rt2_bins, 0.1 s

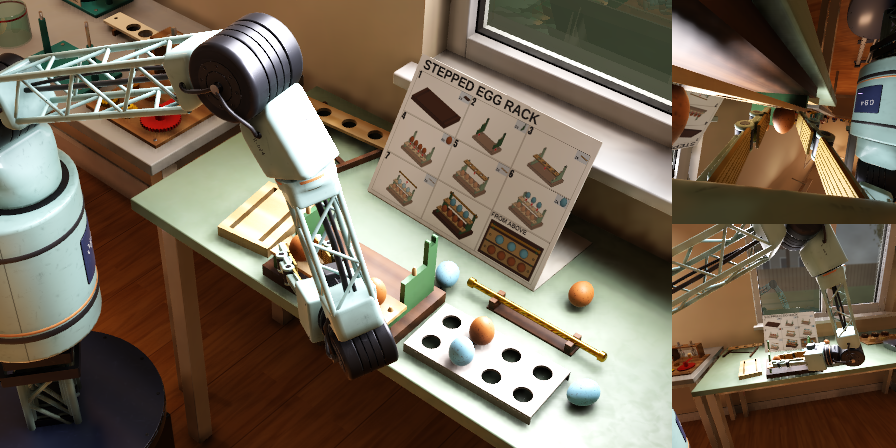R 538 -242 81, -13 96 -25, -99 -14 -2, 54. Base. Camera 321 -1685 1390, 14 75 -65, 98 -18 1

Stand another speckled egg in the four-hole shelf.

0 128 128 128 128 128 128 177 128 128 128
